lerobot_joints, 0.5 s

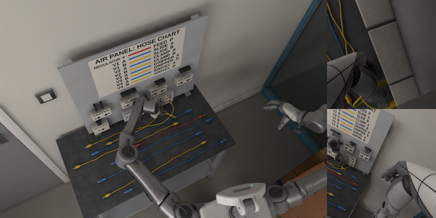R joints 63 96 -11 108 -71 81 -152, 455 -298 396, 16 24 -96, 94 27 23, 104, tips 9 -10 133, 25 112 135, 6 113 135, -11 113 131. L joints 85 57 -89 66 -69 55 -36, 802 202 61, 55 -69 -47, 17 -46 87, 13, tips 16 -30 122, 18 -72 124, 7 -47 79, -11 -43 70. Torso joints 529. Base. Camera -90 383 1598, 49 -11 -87, -17 -98 2
{"right_j1.pos": 62.6, "right_j2.pos": 96.4, "right_j3.pos": -10.5, "right_j4.pos": 107.7, "right_j5.pos": -70.9, "right_j6.pos": 80.8, "right_j7.pos": -152.1, "right_grip.pos": 100, "right_thumb_x.pos": 8.8, "right_thumb_y.pos": -10.0, "right_thumb_z.pos": 133.1, "right_index_x.pos": 24.8, "right_index_y.pos": 112.3, "right_index_z.pos": 134.9, "right_middle_x.pos": 6.5, "right_middle_y.pos": 112.7, "right_middle_z.pos": 135.3, "right_ring_x.pos": -11.4, "right_ring_y.pos": 113.1, "right_ring_z.pos": 131.3, "left_j1.pos": 85.0, "left_j2.pos": 56.7, "left_j3.pos": -88.5, "left_j4.pos": 65.6, "left_j5.pos": -69.1, "left_j6.pos": 54.7, "left_j7.pos": -36.1, "left_grip.pos": 13, "left_thumb_x.pos": 16.3, "left_thumb_y.pos": -30.0, "left_thumb_z.pos": 122.3, "left_index_x.pos": 17.6, "left_index_y.pos": -71.6, "left_index_z.pos": 123.7, "left_middle_x.pos": 7.0, "left_middle_y.pos": -46.8, "left_middle_z.pos": 79.1, "left_ring_x.pos": -11.1, "left_ring_y.pos": -43.3, "left_ring_z.pos": 70.3, "t1.pos": 529.3, "forward.pos": 0.0, "left.pos": 0.0, "turn_left.pos": 0.0}

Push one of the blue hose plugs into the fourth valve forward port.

{"right_j1.pos": 62.5, "right_j2.pos": 96.4, "right_j3.pos": -10.5, "right_j4.pos": 107.7, "right_j5.pos": -70.8, "right_j6.pos": 80.8, "right_j7.pos": -152.1, "right_grip.pos": 100, "right_thumb_x.pos": 8.8, "right_thumb_y.pos": -9.9, "right_thumb_z.pos": 133.1, "right_index_x.pos": 24.9, "right_index_y.pos": 112.2, "right_index_z.pos": 134.9, "right_middle_x.pos": 6.5, "right_middle_y.pos": 112.7, "right_middle_z.pos": 135.4, "right_ring_x.pos": -11.4, "right_ring_y.pos": 113.1, "right_ring_z.pos": 131.4, "left_j1.pos": 85.3, "left_j2.pos": 58.5, "left_j3.pos": -88.5, "left_j4.pos": 68.1, "left_j5.pos": -69.7, "left_j6.pos": 54.6, "left_j7.pos": -35.8, "left_grip.pos": 13, "left_thumb_x.pos": 16.4, "left_thumb_y.pos": -30.0, "left_thumb_z.pos": 122.3, "left_index_x.pos": 17.5, "left_index_y.pos": -71.0, "left_index_z.pos": 123.3, "left_middle_x.pos": 7.0, "left_middle_y.pos": -46.9, "left_middle_z.pos": 79.4, "left_ring_x.pos": -11.2, "left_ring_y.pos": -43.3, "left_ring_z.pos": 70.6, "t1.pos": 529.3, "forward.pos": 0.0, "left.pos": 0.1, "turn_left.pos": 0.0}
